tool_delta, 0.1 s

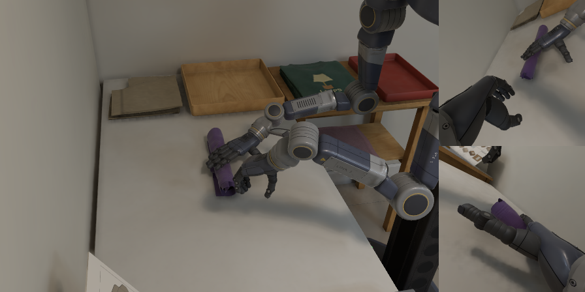R 53 929 1153, -28 91 -32, -73 -41 -54, 96, tips 123 22 42, 27 147 93, 4 158 97, -17 145 98, -39 123 85. L 103 791 917, 0 100 0, 84 0 -54, 45, tips 15 -17 125, 21 -77 125, 4 -77 125, -13 -77 122, -28 -80 109. Base. Camera 912, 0 58 82, 100 0 0

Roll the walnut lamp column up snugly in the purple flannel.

R487517517503501500500t500500500i499496505m500500499r500500500l500500500 L500500500500500500499t500500500i500500500m500500500r500500500l500500500 B500500500
